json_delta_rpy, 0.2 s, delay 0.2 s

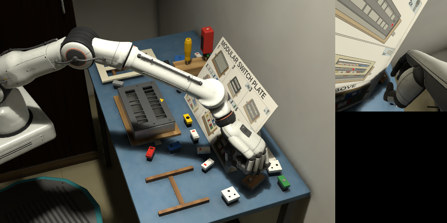R 582 -655 62, -18 -12 -98, 45 -89 3, 9, tips 24 45 154, 25 89 156, 9 62 106, -14 57 94, -30 55 85. Base. Camera -160 -1231 1155, 45 59 -67, 79 -61 -1

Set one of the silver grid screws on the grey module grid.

{"arm": {"position": {"x": 3.3, "y": -5.9, "z": -10.0}, "rotation": {"roll": 0.0, "pitch": 0.1, "yaw": 1.6}}}
